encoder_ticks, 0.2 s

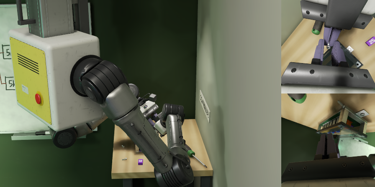R joints 25 21 -47 107 46 -65 -47, 462 5 99, 26 65 -72, -94 -2 -35, 2. L joints 9 4 -18 113 38 -87 112, 456 35 116, 28 -65 -71, -94 -2 -35, 21. Torso joints 456. Base. Camera -624 -1296 884, 56 75 -34, 80 -61 -2
2336,2292,1512,3271,2573,1310,1515,2,2155,2091,1844,3335,2478,1062,3323,21,456,0,0,2048

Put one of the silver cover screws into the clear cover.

2336,2292,1512,3271,2573,1310,1514,0,2155,2091,1844,3335,2478,1062,3323,0,456,0,0,2048
